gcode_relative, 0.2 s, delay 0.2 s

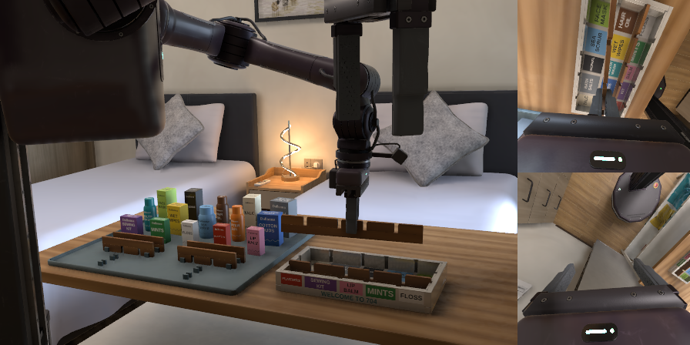R 290 -385 404, 0 0 -100, 0 100 0, 110. L 499 229 119, -3 1 -100, -50 -87 1, 5. Base. Camera 105 -828 448, 19 96 -19, 98 -20 -4

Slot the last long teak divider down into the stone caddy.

T2 G91 G1 X7.0 Y-3.7 Z-14.3 A0.0 B0.2 C-2.2 S0.2
